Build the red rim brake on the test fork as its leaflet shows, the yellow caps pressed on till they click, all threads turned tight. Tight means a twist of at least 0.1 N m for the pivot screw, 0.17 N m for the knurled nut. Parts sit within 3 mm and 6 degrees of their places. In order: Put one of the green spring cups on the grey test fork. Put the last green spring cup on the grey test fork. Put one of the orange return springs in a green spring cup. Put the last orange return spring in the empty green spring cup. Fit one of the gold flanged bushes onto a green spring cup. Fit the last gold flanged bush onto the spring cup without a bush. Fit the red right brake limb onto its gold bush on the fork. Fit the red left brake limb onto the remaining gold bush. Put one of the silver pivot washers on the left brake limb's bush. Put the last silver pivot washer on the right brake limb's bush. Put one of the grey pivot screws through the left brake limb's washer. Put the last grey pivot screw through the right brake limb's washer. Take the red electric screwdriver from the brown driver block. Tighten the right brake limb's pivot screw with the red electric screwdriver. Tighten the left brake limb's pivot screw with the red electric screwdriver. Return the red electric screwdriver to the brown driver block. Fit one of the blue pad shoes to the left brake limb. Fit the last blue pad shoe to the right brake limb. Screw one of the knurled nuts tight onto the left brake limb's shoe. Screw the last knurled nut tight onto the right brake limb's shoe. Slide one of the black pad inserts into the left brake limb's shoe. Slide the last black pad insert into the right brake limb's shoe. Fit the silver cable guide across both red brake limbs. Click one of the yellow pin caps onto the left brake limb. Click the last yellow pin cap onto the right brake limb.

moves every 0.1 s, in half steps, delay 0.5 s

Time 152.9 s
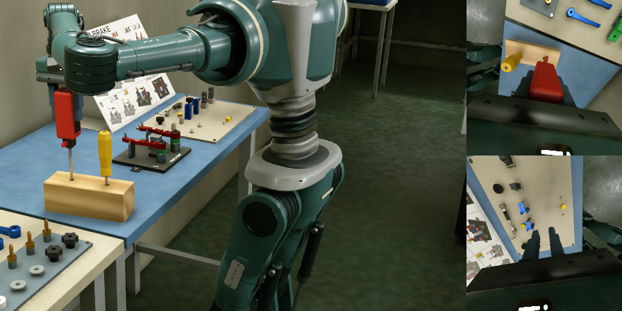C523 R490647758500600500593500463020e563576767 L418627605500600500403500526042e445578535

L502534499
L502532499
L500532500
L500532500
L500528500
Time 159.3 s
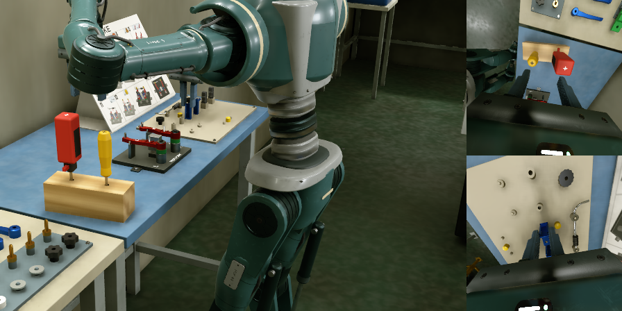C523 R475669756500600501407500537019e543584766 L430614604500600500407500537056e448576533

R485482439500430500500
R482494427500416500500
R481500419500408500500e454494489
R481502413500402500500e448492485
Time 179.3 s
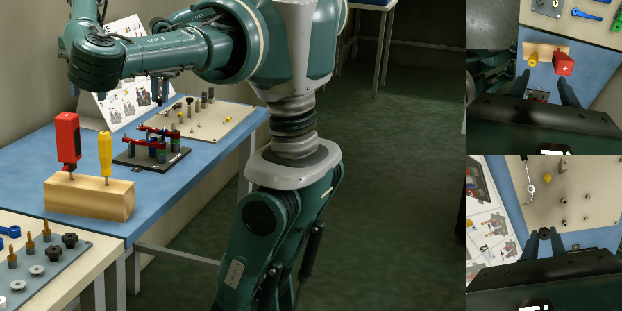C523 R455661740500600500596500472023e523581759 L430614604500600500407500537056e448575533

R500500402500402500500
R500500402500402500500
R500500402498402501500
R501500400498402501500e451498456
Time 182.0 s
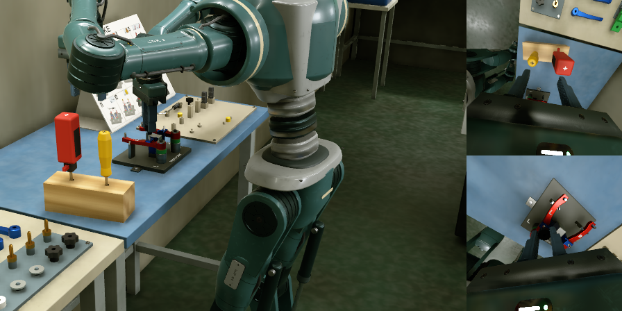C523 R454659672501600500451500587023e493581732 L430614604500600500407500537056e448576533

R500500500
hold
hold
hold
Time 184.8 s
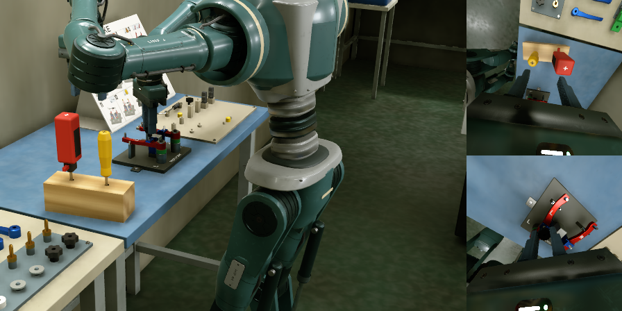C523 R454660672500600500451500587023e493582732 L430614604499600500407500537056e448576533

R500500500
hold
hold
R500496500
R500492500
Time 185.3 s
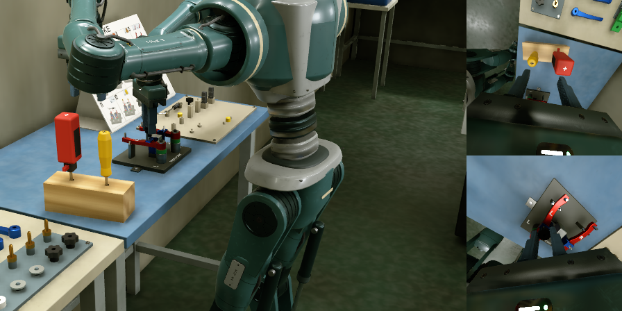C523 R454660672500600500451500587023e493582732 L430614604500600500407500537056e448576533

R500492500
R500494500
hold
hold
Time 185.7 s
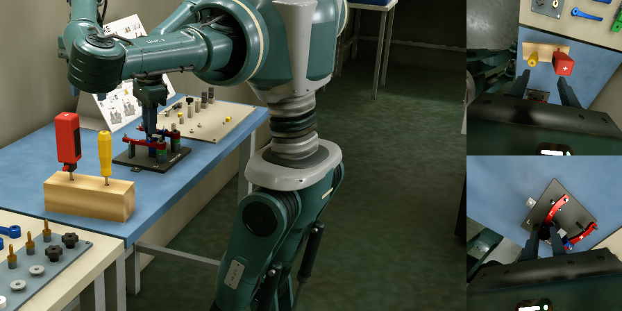C523 R454660672500600500451500587023e493581732 L430614604500600500407500537056e448576533

hold
hold
hold
hold
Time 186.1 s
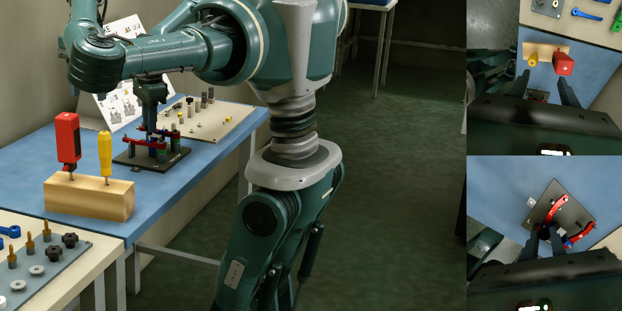C523 R454658672500600500451500587023e493581732 L430614604500600500407500537056e448576533

hold
R502504499
R502508499
R500510500
R498510501
R500510500
R501512502
R500508500
hold
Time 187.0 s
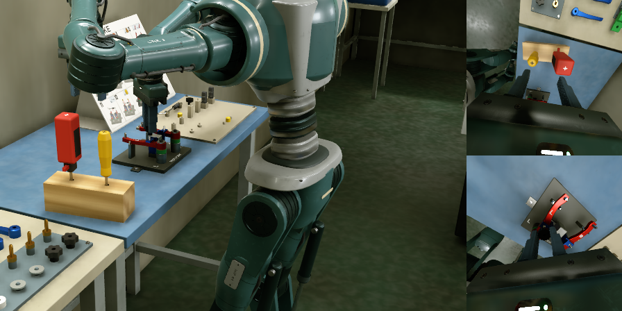C523 R454659672500600500451500587023e493582732 L430614604500600500407500537056e448576533

hold
R500500500500546500506
R500500500500592500500
R500500500500610500500
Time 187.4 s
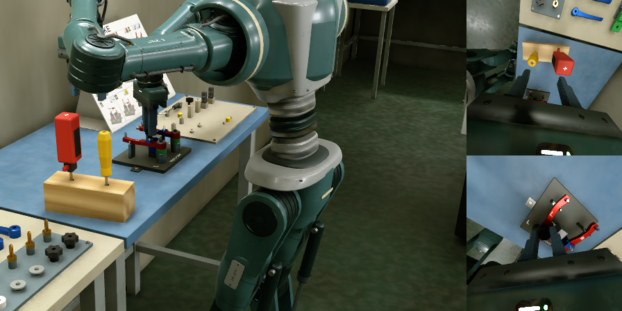C523 R454661672500600500451500587023e493582732 L430614604500600500407500537056e448576533

R500500500500610500500
R500500500501610502500
R500500500501610502500
R500500500500610500500
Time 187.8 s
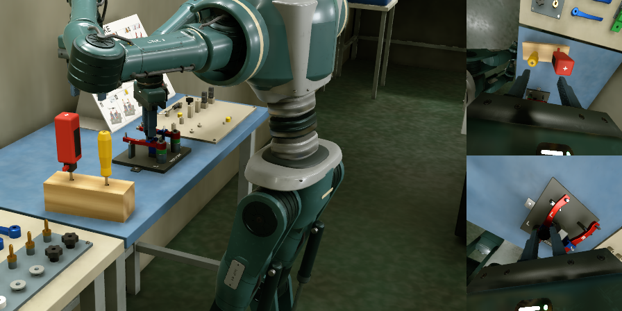C523 R454661672500600500472500596024e493583732 L430614604500600500407500537056e448576533

R500500500500610500500
R500500500500610500500
R500500500501612502500
R500500500501610502500
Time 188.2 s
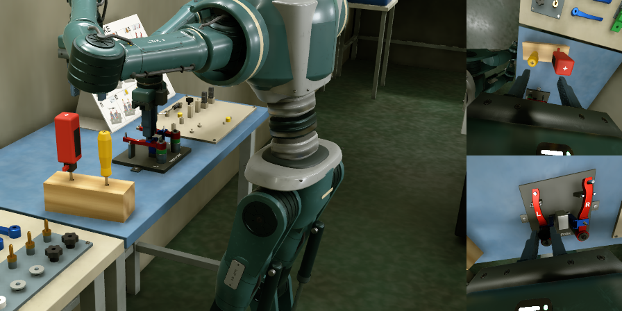C523 R454661672500600501542499591024e493584732 L430614604500600500407500537056e448576533

R500500500500610500500
R500500500500612500500
R500500500500610500500e499502498
R500500500500610500500
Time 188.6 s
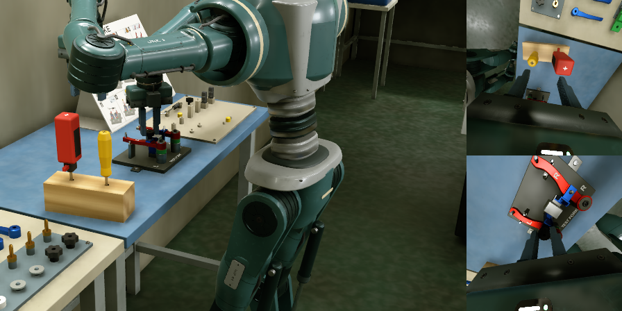C523 R454662672500600501595500532024e493586732 L430614604500600500407500537056e448576533

R500500500500612500500
R500502500502610499500
R500502500502610499500
R500500500500612500500
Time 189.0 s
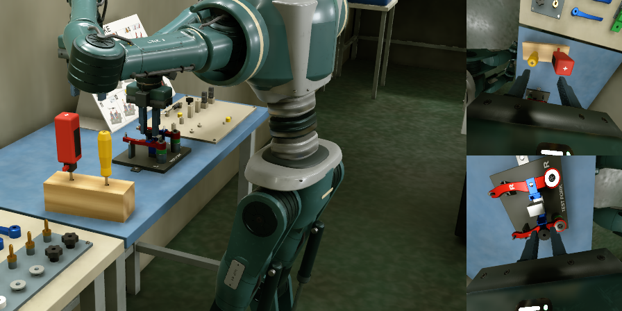C523 R454662672500600501588500452024e494588733 L430614604500600500407500537056e448576533

R501500502500612500500
R500500500500610500500
R500500500502610499500
R500500500502610499500
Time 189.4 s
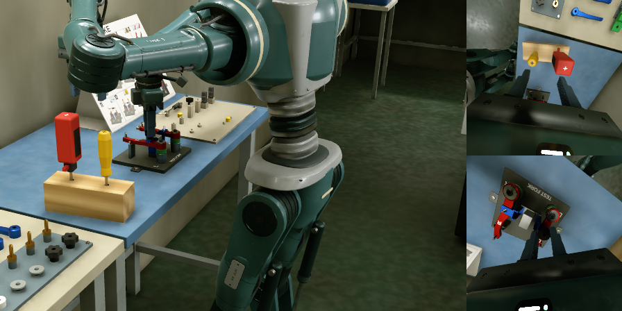C523 R454662672501600501525500403024e494590733 L430614604500600500407500537056e448576533

R500502500500612500500
R500502500500610500500
R501500502500604500500
R500500500499566498500
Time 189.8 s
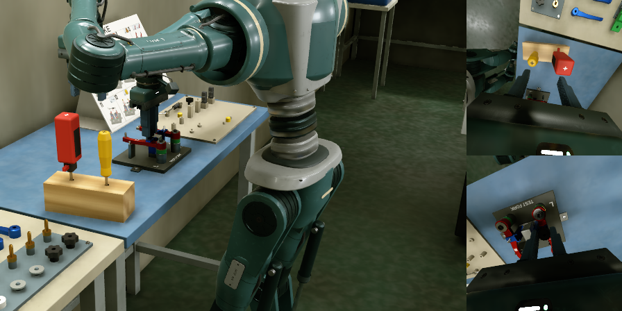C523 R454662672501600500437500422024e495593733 L430614604500600500407500537056e448576533

hold
hold
hold
R500500500500500500510
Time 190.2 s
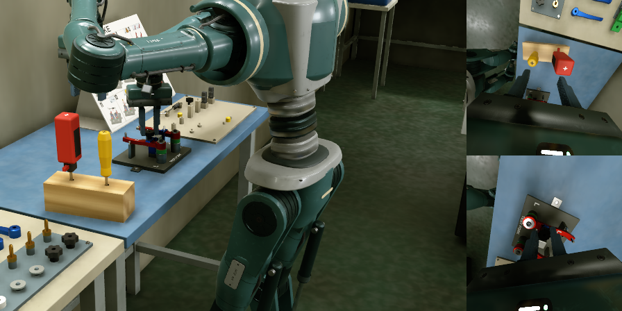C523 R454662672500600500401500483024e496596733 L430614604500600500407500537056e448576533

R500500500500500500507
hold
hold
R500500500500476500500
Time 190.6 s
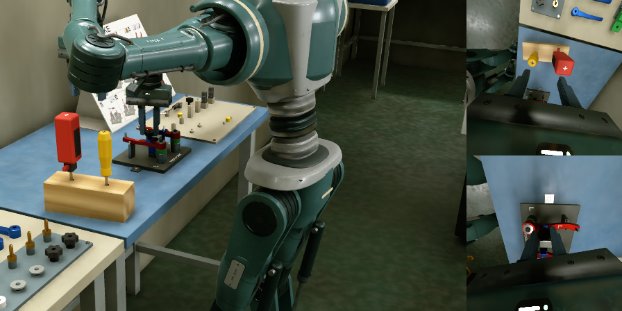C523 R454662672500600499401501512024e496598733 L430614604500600500407500537056e448576533

R500500500500434500500
R500500500500404500500
R500500500500394500500e493478499
R502500499500390500500
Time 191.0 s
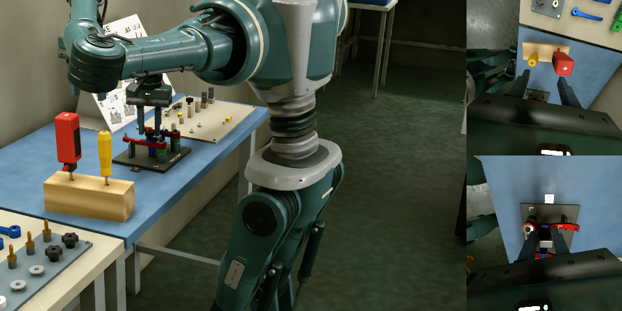C523 R454662672500600500401500512031e496598733 L430614604500600500407500537056e448576533

R500500500500390500500
R502500499500390500500
R500500500500392500500
R500500500500392500500
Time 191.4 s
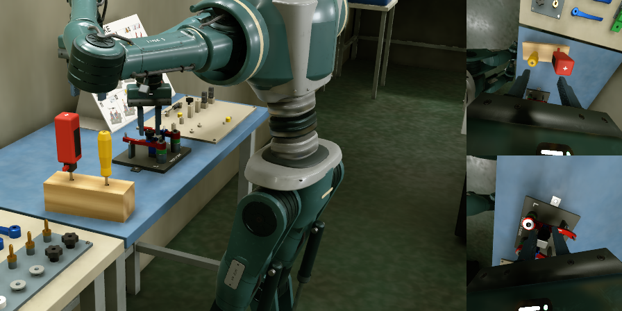C523 R454662672501600500404501471031e496596733 L430614604500600500407500537056e448576533

R500500500499392498500
R500500500499390498500
R500500500498392501500
R500500500498392501500
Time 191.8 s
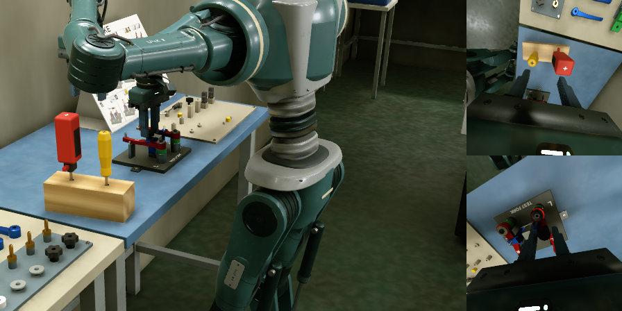C523 R454662672501600501455501411031e495592733 L430614604500600500407500537056e448576533

R500500500500392500500
R500500500500392500500
R500500500500394500500
R500500500500392500500
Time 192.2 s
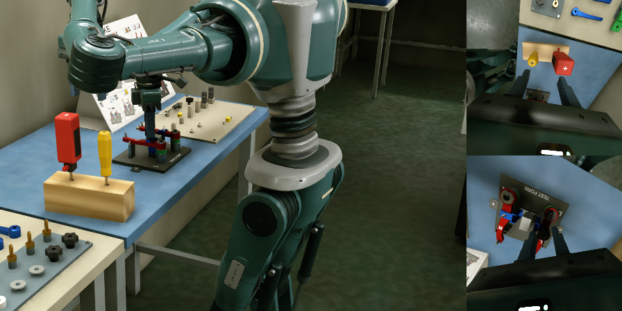C523 R454662672501600501534501406031e494590732 L430614604500600500407500537056e448576533

R500500500499390498500
R500500500499392498500e497486497
R500500500500392500500
R500500500500392500500
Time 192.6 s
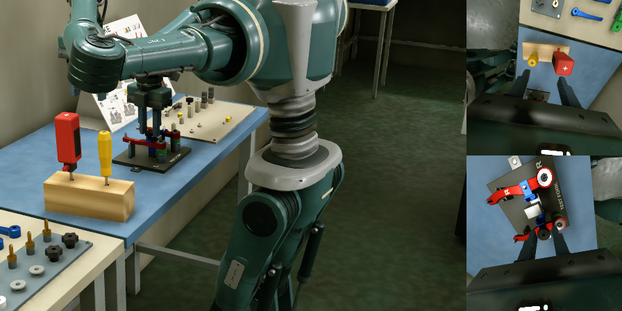C523 R454662672500600501595500468031e494588732 L430614604500600500407500537056e448576533

R500500500500392500500
R500500500500392500500
R500500500499392498500
R500500500499392498500
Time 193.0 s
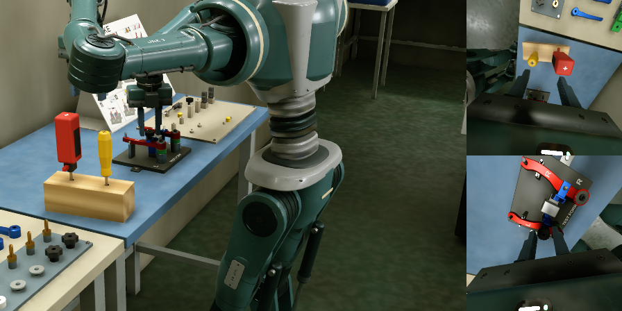C523 R454662672500600501593499537031e493586732 L430614604500600500407500537056e448576533

R500500500500392500500
R500500500498416501500
R500500500500458500500
hold
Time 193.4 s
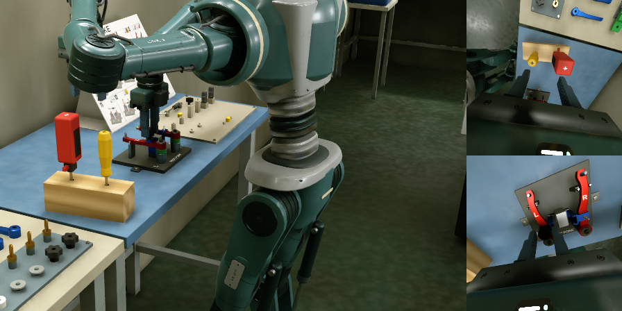C523 R454662672499600501528499596031e493584732 L430614604500600500407500537056e448576533

hold
R500500500500500500489
hold
hold
